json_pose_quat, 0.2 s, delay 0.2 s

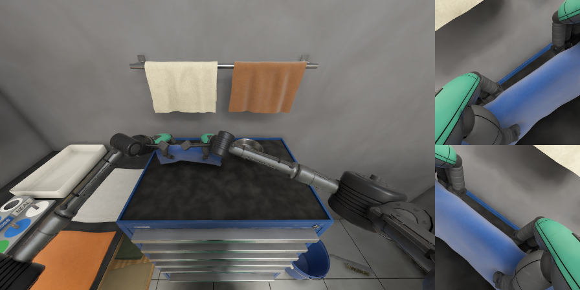R 571 57 174, 23 20 -95, 95 18 27, 16, tips 16 25 124, 20 59 125, 3 53 126, -12 49 122, -28 90 109. L 570 187 175, 24 -21 -95, -94 18 -27, 19, tips 15 -29 124, 21 -65 125, 4 -61 125, -13 -59 122, -28 -59 109. Base. Head 0 36. Camera 100 0 581, 79 0 -61, 0 -100 0
{"right": {"position": [0.571, 0.057, 0.174], "rotation": [0.026, 0.622, 0.768, 0.155], "gripper": 0.016, "thumb": [0.016, 0.025, 0.124], "index": [0.020, 0.059, 0.125], "middle": [0.003, 0.053, 0.126], "ring": [-0.012, 0.049, 0.122], "little": [-0.028, 0.090, 0.109]}, "left": {"position": [0.570, 0.187, 0.175], "rotation": [0.028, -0.621, 0.768, -0.156], "gripper": 0.019, "thumb": [0.015, -0.029, 0.124], "index": [0.021, -0.065, 0.125], "middle": [0.004, -0.061, 0.125], "ring": [-0.013, -0.059, 0.122], "little": [-0.028, -0.059, 0.109]}, "base": [0.000, 0.000, 0.000], "head": [-0.001, 0.629]}

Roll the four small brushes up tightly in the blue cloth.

{"right": {"position": [0.564, 0.057, 0.165], "rotation": [0.020, 0.623, 0.768, 0.149], "gripper": 0.001, "thumb": [0.016, 0.037, 0.121], "index": [0.020, 0.053, 0.123], "middle": [0.004, 0.048, 0.124], "little": [-0.028, 0.091, 0.109]}, "left": {"position": [0.563, 0.187, 0.166], "rotation": [0.015, -0.619, 0.770, -0.152], "gripper": 0.004, "thumb": [0.016, -0.039, 0.121], "index": [0.020, -0.060, 0.124], "middle": [0.005, -0.057, 0.124], "ring": [-0.013, -0.058, 0.121]}, "head": [-0.003, 0.629]}
